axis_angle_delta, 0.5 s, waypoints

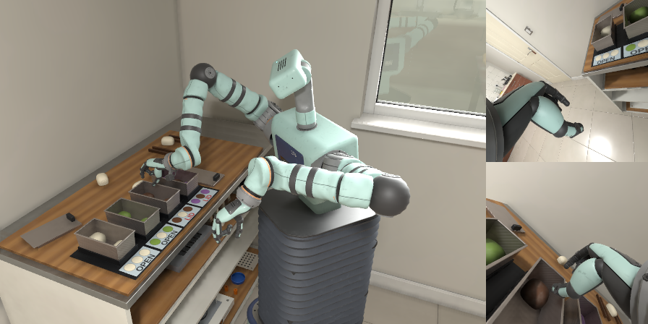R 565 -208 127, 30 -30 -91, 57 -70 42, 22, tips 13 16 104, 13 63 105, 5 36 63. L 460 272 185, 0 0 -100, -100 0 0, 26, tips 13 -13 105, 12 -65 105, 6 -37 62. Base. Camera 765 1055 849, -36 -81 -47, -91 41 -1

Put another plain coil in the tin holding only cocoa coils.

right position: 1.4 -1.4 -7.9; rotation: -0.18 0.91 -0.38 5.1; gripper: 2.8; thumb: 0.0 -0.5 0.0; index: 0.0 0.4 0.0; middle: 0.0 0.0 0.0
left position: 0.1 -0.1 0.0; rotation: 0.82 0.54 -0.20 0.1; gripper: 2.5; thumb: 0.0 0.0 0.0; index: 0.0 0.1 0.0; middle: 0.0 0.0 0.0
base: 0.0 0.0 0.0
